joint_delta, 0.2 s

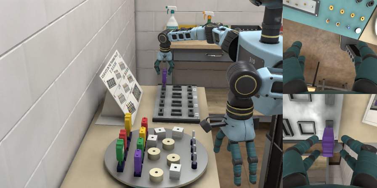R joints 113 100 -125 57 87 -73 -27, 255 -761 122, -1 -14 -99, 97 -24 2, 46, tips 19 -31 131, 19 31 131, -19 31 131, -19 -31 131. L joints 25 109 -13 111 -69 96 -75, 359 441 338, 0 0 -100, 0 -100 0, 112, tips 19 66 131, 19 -66 131, -19 -66 131, -19 66 131. Torso joints 799. Base. Camera 688 1088 843, -14 -90 -42, -99 16 -2

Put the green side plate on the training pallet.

R507526645542409376503501t500499500i500500500m500500500r500499500 L501500499500500500500500 B500500500
